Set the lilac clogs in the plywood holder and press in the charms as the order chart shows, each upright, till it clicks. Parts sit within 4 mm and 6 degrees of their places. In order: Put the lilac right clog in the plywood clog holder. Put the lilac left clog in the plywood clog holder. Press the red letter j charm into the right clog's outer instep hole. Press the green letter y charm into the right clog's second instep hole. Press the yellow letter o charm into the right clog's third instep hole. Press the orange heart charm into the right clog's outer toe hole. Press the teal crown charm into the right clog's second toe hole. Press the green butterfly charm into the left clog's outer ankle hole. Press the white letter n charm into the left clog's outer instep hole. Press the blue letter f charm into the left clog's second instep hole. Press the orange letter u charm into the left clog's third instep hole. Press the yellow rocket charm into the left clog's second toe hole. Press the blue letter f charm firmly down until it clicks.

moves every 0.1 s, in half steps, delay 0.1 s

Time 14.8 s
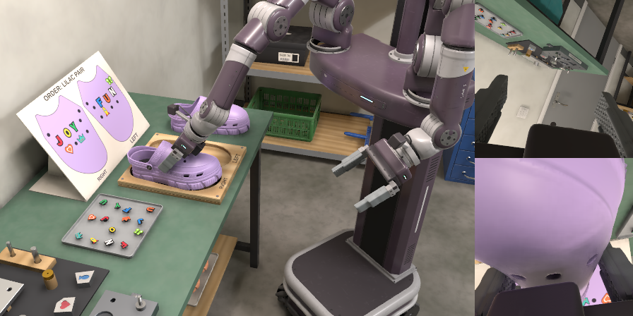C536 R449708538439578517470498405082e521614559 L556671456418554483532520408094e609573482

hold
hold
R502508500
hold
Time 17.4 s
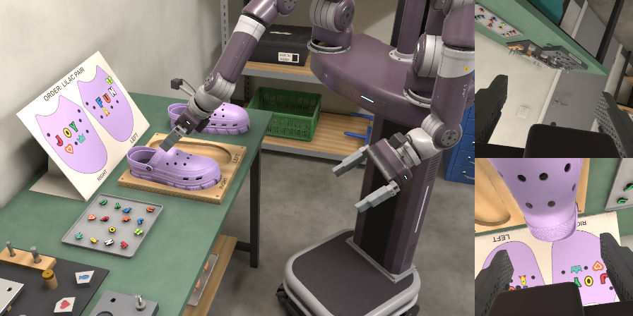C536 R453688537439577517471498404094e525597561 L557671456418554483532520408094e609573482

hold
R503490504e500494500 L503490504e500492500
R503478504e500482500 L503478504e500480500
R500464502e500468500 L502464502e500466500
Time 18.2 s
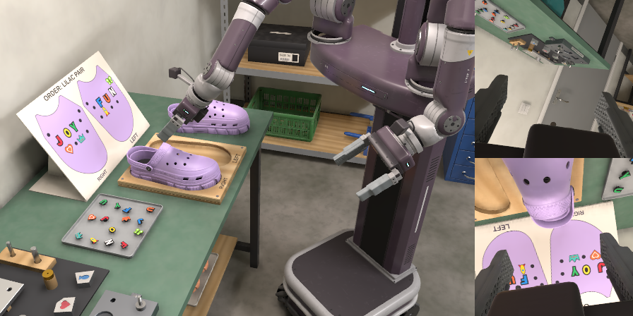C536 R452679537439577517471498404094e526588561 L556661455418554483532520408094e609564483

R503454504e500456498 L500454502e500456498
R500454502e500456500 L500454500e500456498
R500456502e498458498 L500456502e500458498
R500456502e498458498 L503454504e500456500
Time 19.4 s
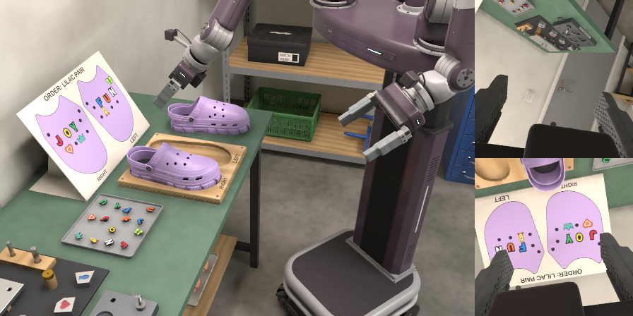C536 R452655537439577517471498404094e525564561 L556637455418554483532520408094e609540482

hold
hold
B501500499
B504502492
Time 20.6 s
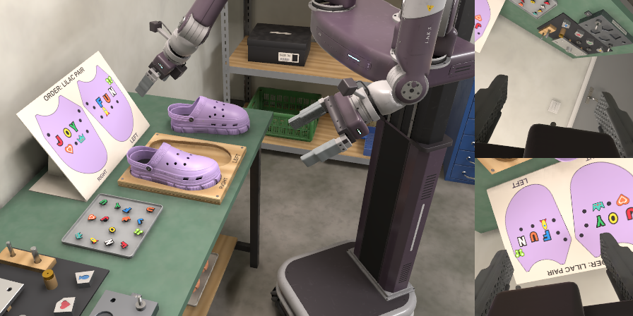C536 R439654555444577530451498413094e515564563 L524637453416554501512520403094e581540468

L500498502 B544521419
B545521418
B546522416
B544522418
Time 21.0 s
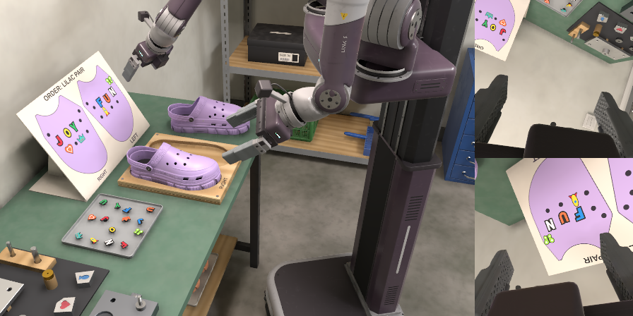C536 R429654577452577542433498426094e505564568 L488637458418554520490520403094e547540460

B543521420
B541520425
B538519430
B535518436
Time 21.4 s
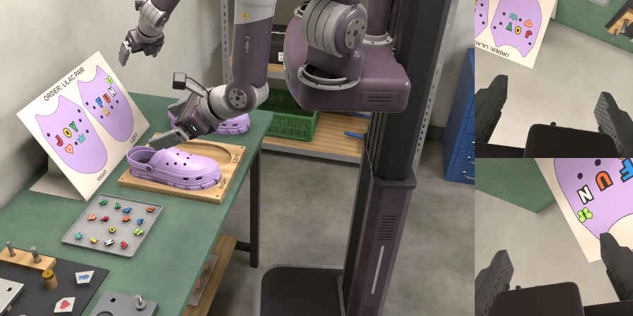C536 R424655603465577553416498446094e495564576 L451637474426554540465520408094e505540461

B530516444
B526513453
B520510464
B514508474
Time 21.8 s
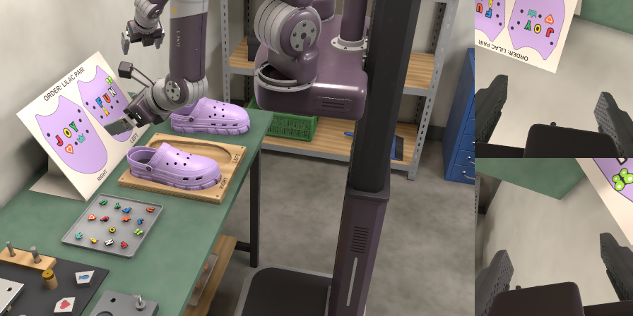C536 R424655620473577557409498459094e490563581 L431637488433554551452520415094e485540466

B508505485
hold
hold
hold
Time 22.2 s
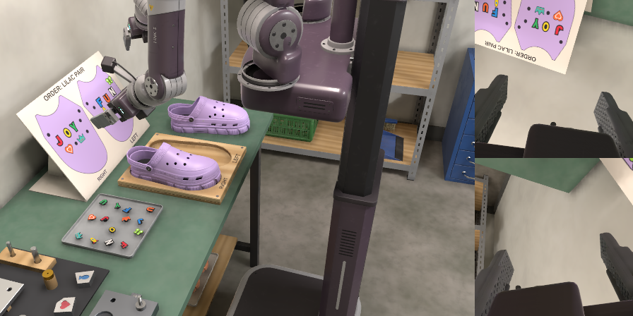C536 R424655624475577558407498463094e490563582 L426637492435554554448520417094e481540467

hold
hold
hold
hold
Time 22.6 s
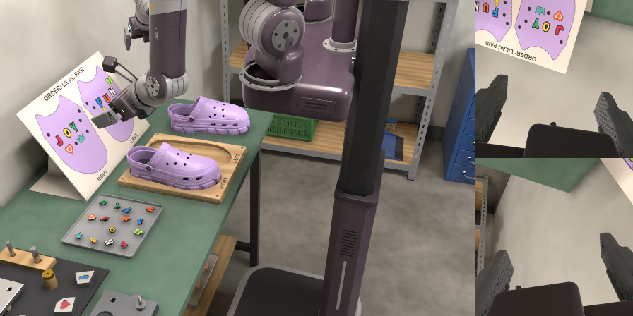C536 R425655624475577558407498463094e489564582 L427637492435554553448520417094e480540467

hold
R520496490508486488500
R535494479517470472500
R542498476529452458500
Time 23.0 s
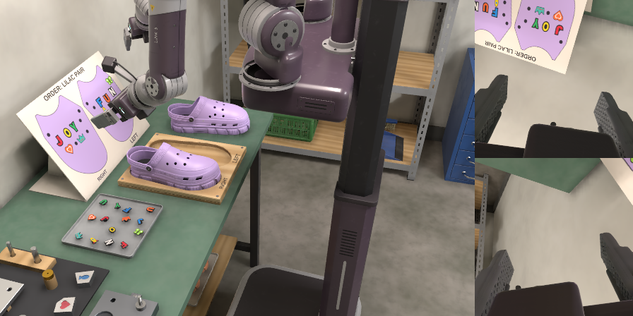C536 R426655623476577559409502460094e490563582 L427637492435554553448520417094e481540467

R541504480537438448500
R542510484542432443500
R541514488542432441500
R541518490544434441500
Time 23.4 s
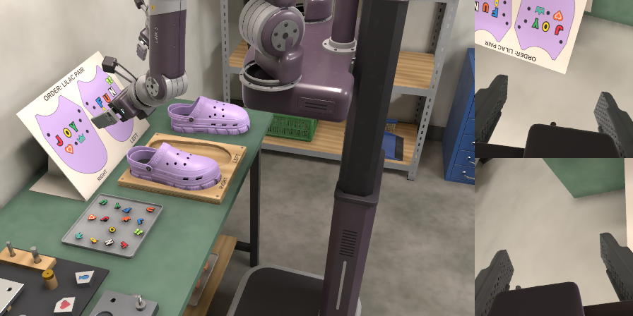C536 R434655619474569568439543433094e492562577 L427637492435554553448520417094e481540467

R541520490544434441500
R541522492541434439500
R542522494541434439500
R542524494539434440500
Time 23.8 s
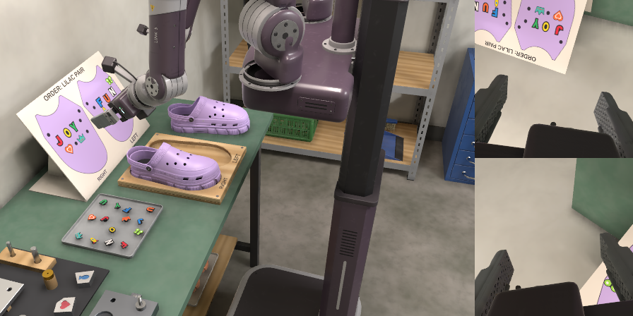C536 R442660617467559574501578438094e493564574 L427637492435554553448520417094e481540467

R542526494539434440500
R544528496537432440500
R546530495535432438500
R548530495529430439500
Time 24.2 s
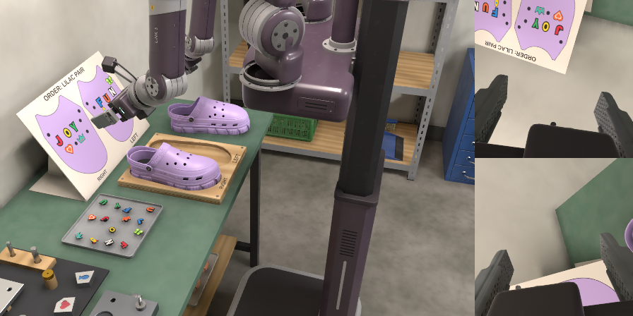C536 R451665616456554572559578478094e494567574 L427637492435554553448520417094e480540467

R550532495521430439500
R552532494511432441500
R554534494505434440500
R556536494499432443500
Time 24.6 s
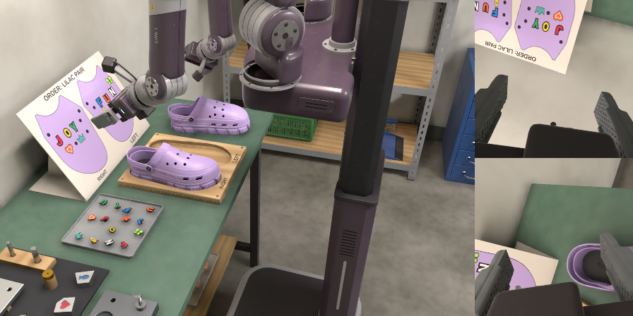C536 R462673615449567554586539533094e497565584 L427637492435554554448520417094e480540467

R556538494498430447500
R556542494497426452500
R556544494496422458500
R554548494500416467500
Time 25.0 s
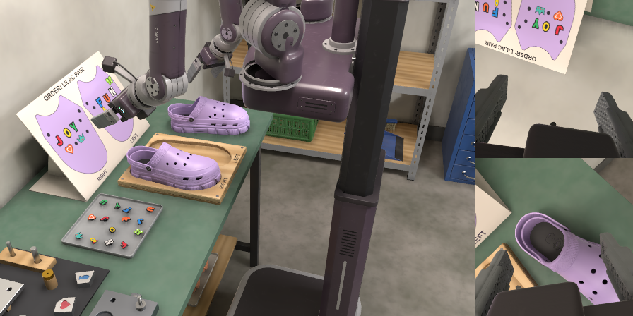C536 R472680613454583532571512570094e500563594 L427637492435554554448520417094e480540467

R549550493501414473500
R543548492499424474500
R533540494499440474500
R520524496501464482500
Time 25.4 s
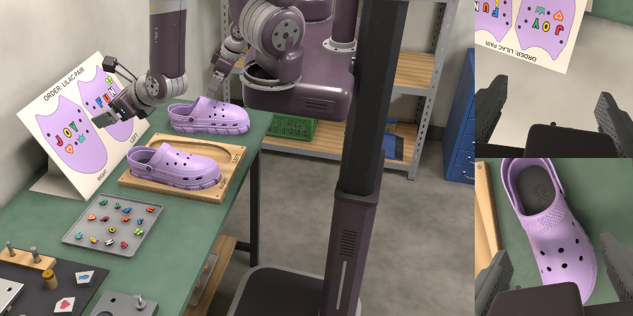C536 R482691612462592507521501598094e504568608 L427637492435554554448520417094e480540467

R507506497
hold
hold
hold
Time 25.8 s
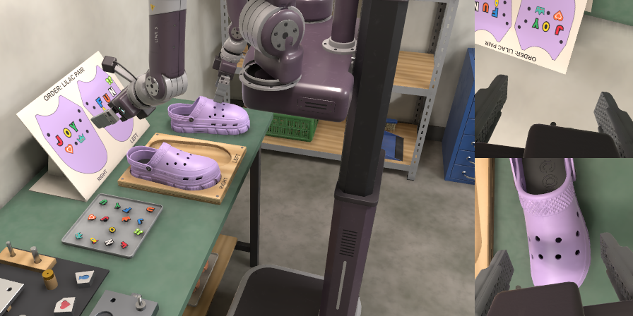C536 R484694611470595501505500600094e503570610 L427637492435554553448520417094e480540467

hold
R488514502
R474532503
R464548503
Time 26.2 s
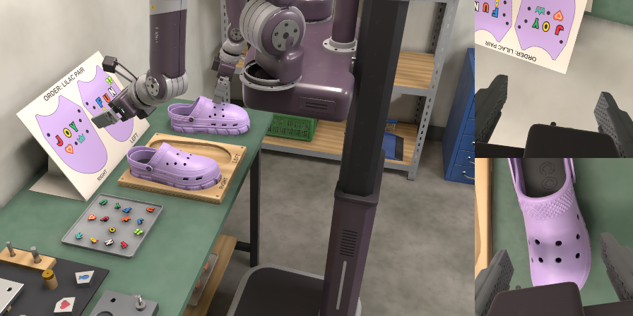C536 R482696612470595501505500600094e503571610 L427637492435554553448520417094e480540467

R462556505
R472558503500500502500
R486556501
R496546501
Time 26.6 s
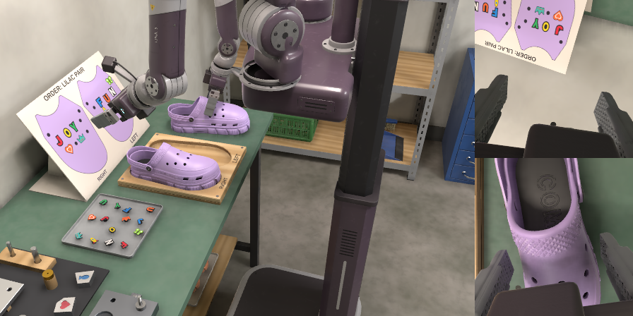C536 R475708612469595501505500600094e497583609 L426637492435554553448520417094e481540467

R502534500
R502518500
R502504500500500500460
R502498500500500500460
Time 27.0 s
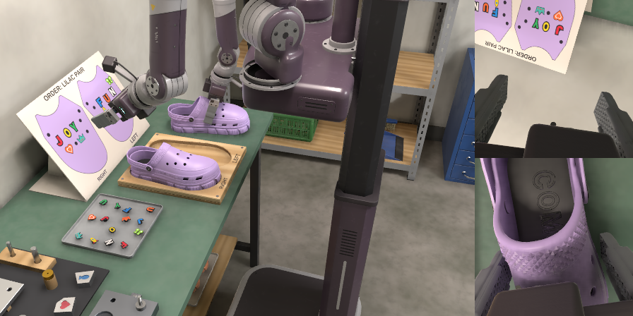C536 R475714612469595501505500600086e497590610 L427637492435554553448520417094e481540467

R502498500500500500460
R502498500500500500490
R502496498500500500490
R501474494500500500490
R498448488
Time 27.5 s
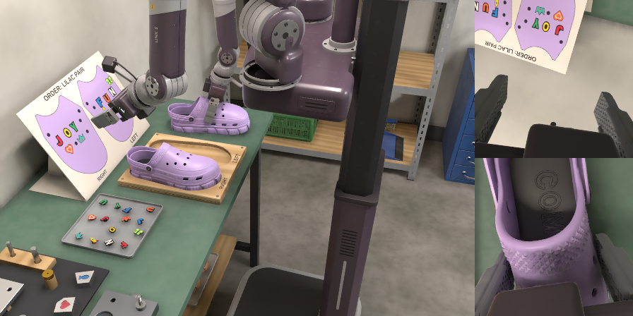C536 R475714612469595501505501600085e497590610 L427637492435554553448520417094e480540467

R496424480500504500500
R492412471500508500500
R483422444500514500500
R475444419500516500500e487448411
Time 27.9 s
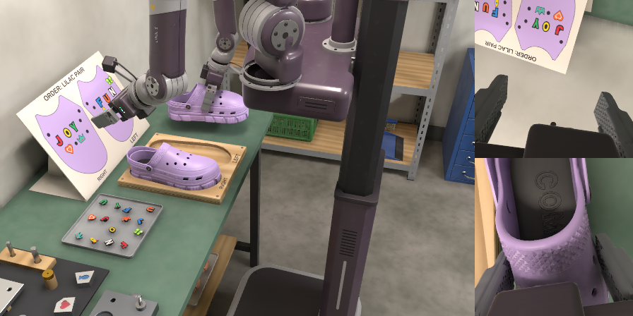C536 R473696605469595504511500599085e496573601 L427637492435554553448520417094e480540467

R469470402500516500500
R466486395498516500500
R467498392498516500500
R466502395498516502500
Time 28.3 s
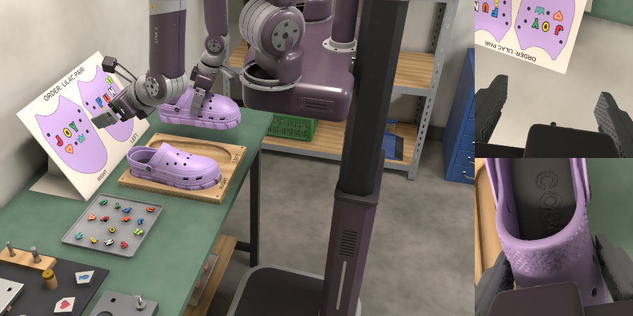C536 R467693587470595508522499597085e493569585 L427637492435554553448520417094e480540467

R470512406498512502500
R477526423
R487540452498502500500
R496542478
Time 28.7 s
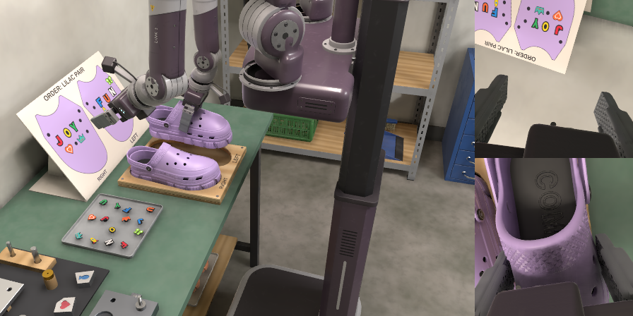C536 R462697569471595510530499596085e488573566 L427637492435554553448520417094e480540467

R501528496
hold
hold
hold
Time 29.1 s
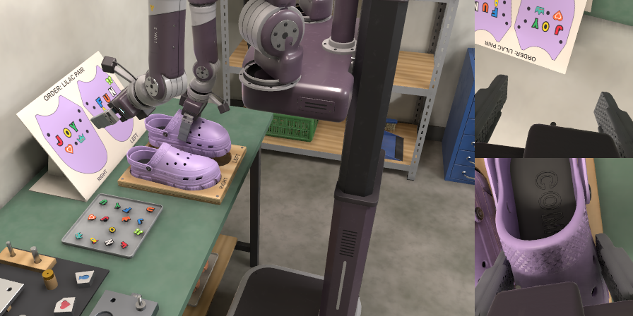C536 R461702568470595509530500595085e487579564 L427637492435554553448520417094e480540467

R502512502499498496500
R501524504499498492500
R499526504499498494500
R500518502497498496500
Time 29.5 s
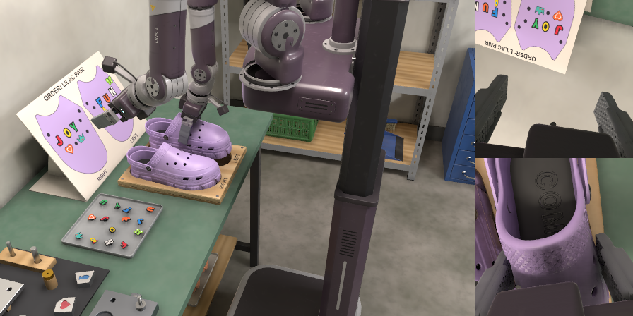C536 R461706568474596509529499596085e485582565 L426637492435554553448520417094e480540467

R500512502498500498500
R502508502
R498508502501500504500
R496508503503500506500
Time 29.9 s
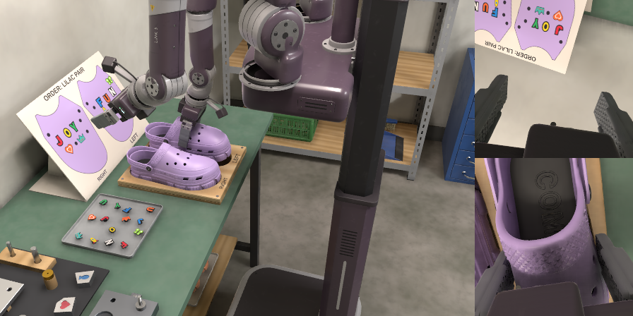C536 R461709569475597508529500596085e485584566 L427637492435554553448520417094e480540467

hold
R500498500500500502500
R504498499
hold
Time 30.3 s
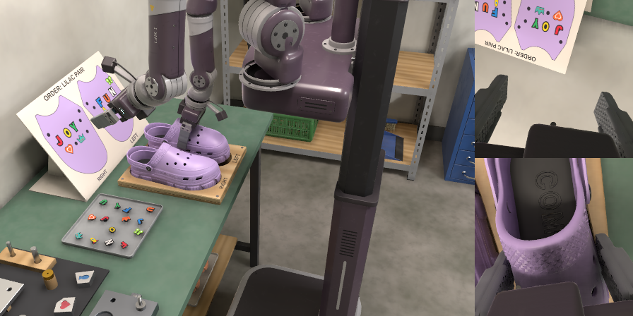C536 R460710569473596509529499596085e485586565 L426637492435554553448520417094e480540467

hold
R502502502500500502500
R504508501501500504500
R504510501
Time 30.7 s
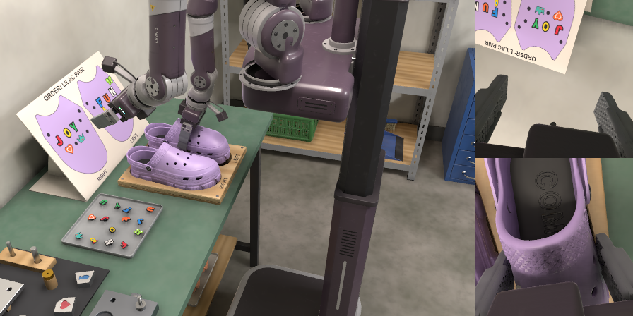C536 R460711569472596509529499596085e485586565 L427637492435554553448520417094e480540467

R504508499500500502500
R504504499500500502500
hold
hold
